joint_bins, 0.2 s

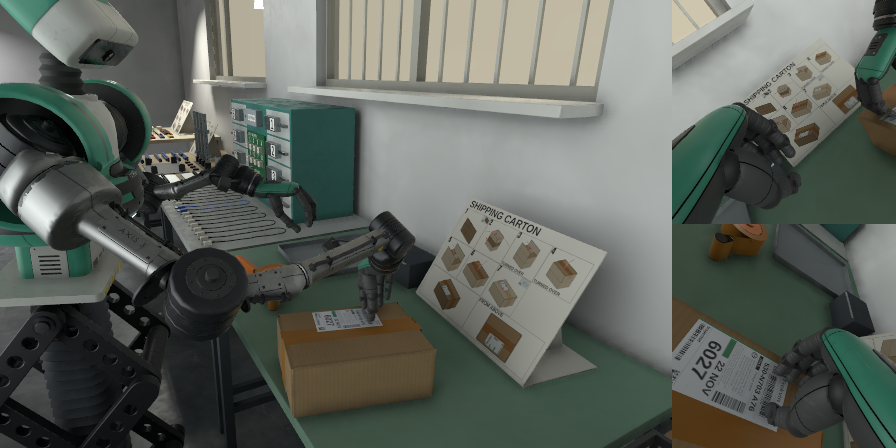R joints 53 28 -48 72 81 -74 -58, 543 -102 124, 1 -1 -100, 12 99 -1, 31, tips 15 24 125, 21 70 126, 4 70 125, -13 70 122, -27 72 109. L joints 5 47 -22 140 11 -55 41, 445 122 238, 45 -20 -87, -84 23 -49, 16, tips 15 -31 124, 21 -62 126, 4 -62 125, -13 -63 121, -28 -65 109. Torso joints 322. Base. Camera 281 -880 574, 23 92 -31, 97 -23 1

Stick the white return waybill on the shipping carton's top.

129 128 128 128 128 127 128 81 128 128 128 128 128 128 128 128 128 128 128 128 128 128 128 122 166 157 117 178 154 116 44 128 128 128 128 128 128 128 128 128 128 128 128 128 128 128 128 128 128 128
